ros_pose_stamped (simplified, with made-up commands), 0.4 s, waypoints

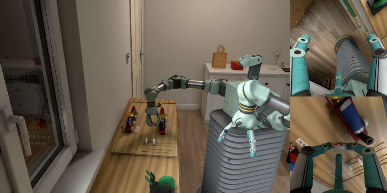R 552 -298 865, -6 2 -100, -6 100 3, 33, tips 0 -27 146, 22 16 146, -16 10 143. L 364 399 1131, 0 0 -100, 85 -52 0, 142, tips 0 82 147, 71 -41 147, -71 -41 147. Base. Camera 965 1107 1697, -23 -89 -39, -97 25 0
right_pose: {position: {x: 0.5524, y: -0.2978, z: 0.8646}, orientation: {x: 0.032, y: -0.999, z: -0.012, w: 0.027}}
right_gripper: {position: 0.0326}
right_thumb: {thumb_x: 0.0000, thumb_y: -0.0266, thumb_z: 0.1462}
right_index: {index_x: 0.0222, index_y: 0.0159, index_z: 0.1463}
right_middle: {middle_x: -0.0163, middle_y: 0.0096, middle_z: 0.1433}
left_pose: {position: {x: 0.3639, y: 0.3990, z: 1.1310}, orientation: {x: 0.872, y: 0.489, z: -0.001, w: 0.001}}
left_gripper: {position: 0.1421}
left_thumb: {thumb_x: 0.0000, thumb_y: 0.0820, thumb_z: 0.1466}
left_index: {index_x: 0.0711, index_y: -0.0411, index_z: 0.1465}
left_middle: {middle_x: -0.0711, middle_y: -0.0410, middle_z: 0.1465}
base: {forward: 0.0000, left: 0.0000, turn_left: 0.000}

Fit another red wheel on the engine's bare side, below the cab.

right_pose: {position: {x: 0.5257, y: -0.3599, z: 0.8624}, orientation: {x: -0.312, y: -0.948, z: -0.002, w: 0.061}}
right_gripper: {position: 0.0185}
right_thumb: {thumb_x: 0.0000, thumb_y: -0.0222, thumb_z: 0.1450}
right_index: {index_x: 0.0199, index_y: 0.0074, index_z: 0.1443}
right_middle: {middle_x: -0.0200, middle_y: 0.0112, middle_z: 0.1450}
left_pose: {position: {x: 0.3639, y: 0.3988, z: 1.1311}, orientation: {x: 0.872, y: 0.489, z: -0.002, w: 0.001}}
base: {forward: -0.0001, left: 0.0000, turn_left: 0.000}
